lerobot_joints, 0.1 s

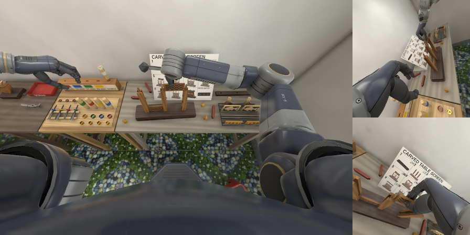R joints 11 81 -84 91 44 -88 80, 520 26 268, 0 2 -100, 100 -3 0, 3, tips 16 36 125, 24 54 127, 7 55 125, -10 43 56, -22 41 50. L joints 82 75 -58 75 111 -94 -61, 442 426 358, 12 -17 -98, -55 81 -21, 37, tips 15 -21 124, 23 -73 125, 6 -73 125, -10 -40 66, -21 -39 60. Torso joints 651. Base. Head 0 62. Camera 98 2 713, 47 0 -88, 0 -100 0
{"right_j1.pos": 11.3, "right_j2.pos": 80.6, "right_j3.pos": -83.9, "right_j4.pos": 91.4, "right_j5.pos": 44.3, "right_j6.pos": -88.5, "right_j7.pos": 79.5, "right_grip.pos": 3, "right_thumb_x.pos": 15.7, "right_thumb_y.pos": 36.5, "right_thumb_z.pos": 124.8, "right_index_x.pos": 23.6, "right_index_y.pos": 53.8, "right_index_z.pos": 126.5, "right_middle_x.pos": 7.2, "right_middle_y.pos": 55.1, "right_middle_z.pos": 125.0, "right_ring_x.pos": -9.9, "right_ring_y.pos": 43.0, "right_ring_z.pos": 55.7, "right_little_x.pos": -21.7, "right_little_y.pos": 41.5, "right_little_z.pos": 50.5, "left_j1.pos": 82.0, "left_j2.pos": 75.0, "left_j3.pos": -58.1, "left_j4.pos": 74.6, "left_j5.pos": 111.3, "left_j6.pos": -94.5, "left_j7.pos": -60.6, "left_grip.pos": 39, "left_thumb_x.pos": 15.0, "left_thumb_y.pos": -20.9, "left_thumb_z.pos": 123.8, "left_index_x.pos": 23.1, "left_index_y.pos": -72.7, "left_index_z.pos": 124.9, "left_middle_x.pos": 6.3, "left_middle_y.pos": -73.1, "left_middle_z.pos": 125.0, "left_ring_x.pos": -9.9, "left_ring_y.pos": -40.1, "left_ring_z.pos": 66.2, "left_little_x.pos": -21.2, "left_little_y.pos": -38.9, "left_little_z.pos": 59.6, "t1.pos": 650.8, "forward.pos": 0.0, "left.pos": 0.0, "turn_left.pos": 0.0, "pan.pos": 0.0, "tilt.pos": 62.0}

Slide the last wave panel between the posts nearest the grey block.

{"right_j1.pos": 11.5, "right_j2.pos": 78.5, "right_j3.pos": -85.4, "right_j4.pos": 91.0, "right_j5.pos": 42.2, "right_j6.pos": -87.0, "right_j7.pos": 80.1, "right_grip.pos": 0, "right_thumb_x.pos": 19.9, "right_thumb_y.pos": 53.6, "right_thumb_z.pos": 118.8, "right_index_x.pos": 20.9, "right_index_y.pos": 42.3, "right_index_z.pos": 122.2, "right_middle_x.pos": 5.9, "right_middle_y.pos": 48.2, "right_middle_z.pos": 121.7, "right_ring_x.pos": -10.3, "right_ring_y.pos": 42.5, "right_ring_z.pos": 56.1, "right_little_x.pos": -21.0, "right_little_y.pos": 40.6, "right_little_z.pos": 51.1, "left_j1.pos": 82.0, "left_j2.pos": 75.1, "left_j3.pos": -58.1, "left_j4.pos": 74.6, "left_j5.pos": 111.3, "left_j6.pos": -94.5, "left_j7.pos": -60.6, "left_grip.pos": 39, "left_thumb_x.pos": 15.3, "left_thumb_y.pos": -21.4, "left_thumb_z.pos": 123.8, "left_index_x.pos": 23.1, "left_index_y.pos": -72.7, "left_index_z.pos": 124.9, "left_middle_x.pos": 6.3, "left_middle_y.pos": -72.8, "left_middle_z.pos": 124.9, "left_ring_x.pos": -9.9, "left_ring_y.pos": -40.2, "left_ring_z.pos": 65.6, "left_little_x.pos": -21.0, "left_little_y.pos": -38.8, "left_little_z.pos": 59.7, "t1.pos": 650.8, "forward.pos": -0.1, "left.pos": -0.1, "turn_left.pos": 0.0, "pan.pos": -0.1, "tilt.pos": 62.0}
